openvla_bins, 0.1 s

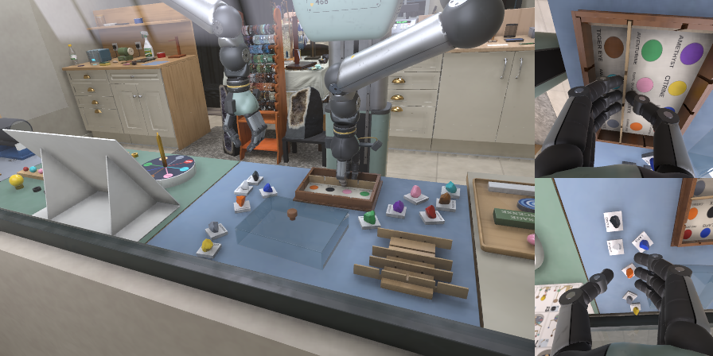R -62 -101 977, 8 89 45, 91 12 -40, 30, tips 0 -24 145, 23 23 147, 0 23 147, -23 23 147. L 225 4 1008, 12 84 53, -40 53 -74, 4, tips 0 12 144, 23 -10 146, 0 -10 146, -23 -10 146. Base. Camera 1310, -9 -89 -45

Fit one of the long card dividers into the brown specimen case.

128 128 128 128 128 128 61 128 128 128 128 128 128 128 128 128 128 128 128 128 128 128 128 128 128 19 128 128 128 128 128 128 128 128 128 128 128 128 128 128 128
